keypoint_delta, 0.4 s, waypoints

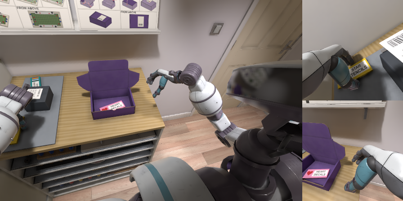R 94 611 645, -48 86 -14, -27 1 96, 90, tips 21 3 153, 30 113 155, 6 113 154. L -567 721 386, -1 100 0, 96 1 27, 72, tips 21 -12 153, 30 -104 155, 6 -104 155. Base. Camera 1630, 11 74 66, 99 -14 0

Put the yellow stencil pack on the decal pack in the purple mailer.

R499500501499500503501500495t500500500i500499500m500500500 L501502501470501490524499505t500488500i500517500m500517500 B500500500
